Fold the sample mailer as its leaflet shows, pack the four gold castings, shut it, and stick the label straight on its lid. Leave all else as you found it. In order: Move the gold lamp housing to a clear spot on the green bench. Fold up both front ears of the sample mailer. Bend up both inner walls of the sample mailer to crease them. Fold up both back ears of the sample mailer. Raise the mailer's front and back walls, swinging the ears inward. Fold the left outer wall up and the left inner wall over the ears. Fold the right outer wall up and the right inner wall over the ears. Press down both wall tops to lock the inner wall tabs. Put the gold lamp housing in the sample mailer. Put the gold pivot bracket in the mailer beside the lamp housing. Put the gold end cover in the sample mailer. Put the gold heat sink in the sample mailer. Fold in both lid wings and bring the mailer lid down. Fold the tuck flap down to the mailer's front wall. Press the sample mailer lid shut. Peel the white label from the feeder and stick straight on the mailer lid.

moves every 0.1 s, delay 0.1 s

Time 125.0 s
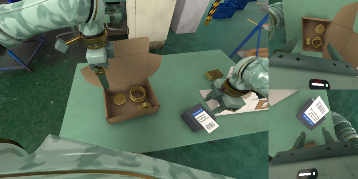C554 R587608303500600500497500400056e629570247 L475576320500600500485500599100e405536314 E511554

B502486488
L503499500 B503476480
L505499499500500500500 B504466472
L503499499 B505458465
B506451459
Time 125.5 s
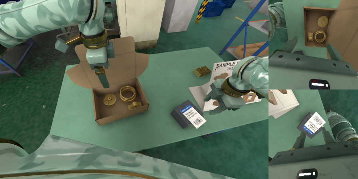C555 R587608303500600500497500400056e627570249 L475576320500600500485500599100e402536313 E511554

B506445454
B506442451
B506440450
B506440451
B506442453
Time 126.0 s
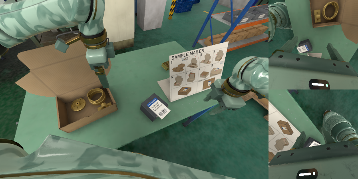C555 R587608303500600500497500400056e625570249 L475576320500600500485500599100e400536312 E511554

B506447456
B505453460
B505460466
B504469474
B503479482
